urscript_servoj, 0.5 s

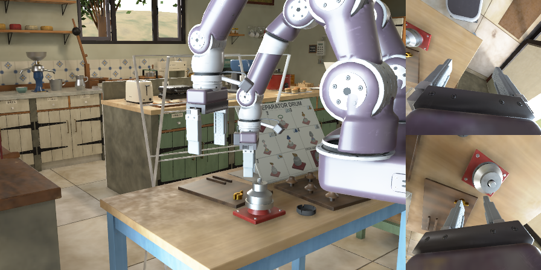R joints -4 28 41 85 1 26 -19, 444 -163 960, -1 1 -100, -37 93 1, 46. L joints -4 14 10 121 0 36 4, 381 164 1111, 0 0 -100, 0 100 0, 94. Torso joints 825. Base. Camera -114 940 1315, 54 -82 -20, -84 -55 -1
servoj([-0.0639, 0.4926, 0.7087, 1.4910, 0.0156, 0.4542, -0.3254]) # right
rq_move(131) # right
servoj([-0.0783, 0.2417, 0.1678, 2.1050, 0.0014, 0.6260, 0.0769]) # left
rq_move(0) # left
set_torso([0.825])
set_base([0.000, 0.000, 0.0000])

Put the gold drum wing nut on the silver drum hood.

servoj([-0.0233, 0.5975, 0.6663, 1.3827, 0.0156, 0.5052, -0.7273]) # right
set_base([0.000, 0.000, 0.0001])
